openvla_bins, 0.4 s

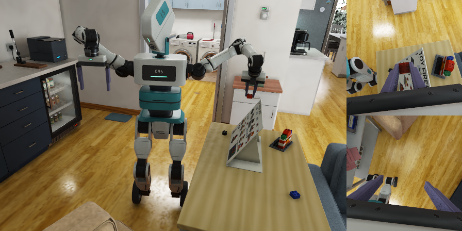R -405 -145 1304, -3 91 41, -100 -5 4, 128. L 470 -129 1535, 10 63 77, 96 15 -24, 31. Base. Camera 812, 3 -91 -41

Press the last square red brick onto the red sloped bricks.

128 128 128 128 128 128 255 202 131 114 128 150 137 0 128 128 128
